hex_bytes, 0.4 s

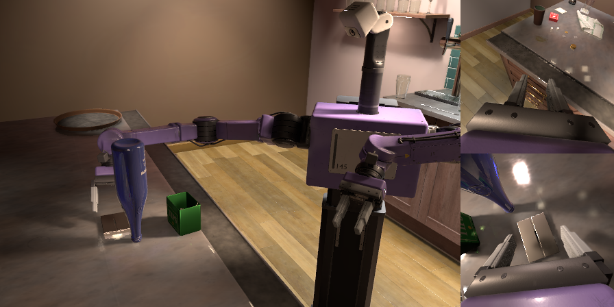R -351 607 1092, 9 79 -61, -98 -2 -17, 91. L 267 493 811, -48 57 -66, -81 0 59, 40. Camera 663, 0 37 93, 100 0 0

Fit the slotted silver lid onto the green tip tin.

8277AB80C8FE7B76EA000800800800800800800937
